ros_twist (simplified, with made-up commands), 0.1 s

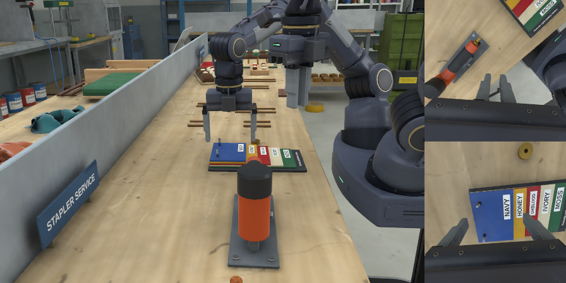R 471 91 64, -2 0 -100, -100 -2 2, 104. L 332 305 211, 0 0 -100, -76 -65 0, 16. Base. Camera 415 1030 388, 10 -94 -34, -99 -10 -2

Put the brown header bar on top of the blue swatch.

right_twist: {linear: {x: -0.060, y: -0.259, z: 0.044}, angular: {x: -0.01, y: -0.01, z: -0.04}}
right_gripper: {position: 0.064}
left_twist: {linear: {x: 0.000, y: 0.000, z: 0.000}, angular: {x: 0.00, y: 0.00, z: 0.00}}
left_gripper: {position: 0.016}
cmd_vel: {linear: {x: 0.000, y: 0.000}, angular: {z: 0.00}}
